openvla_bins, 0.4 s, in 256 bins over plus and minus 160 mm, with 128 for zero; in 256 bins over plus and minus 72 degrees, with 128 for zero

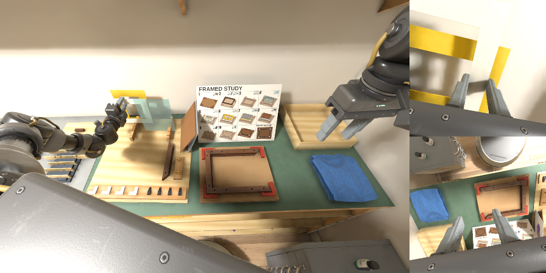R 296 -5 387, 0 62 79, -100 7 -5, 50. L -411 -172 857, 2 -77 64, 0 -64 -77, 30. Base. Head 20 52. Camera 763, 0 -62 -79

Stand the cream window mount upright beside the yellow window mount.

128 128 128 128 128 128 117 128 130 127 130 128 128 0 128 128 128 128 128
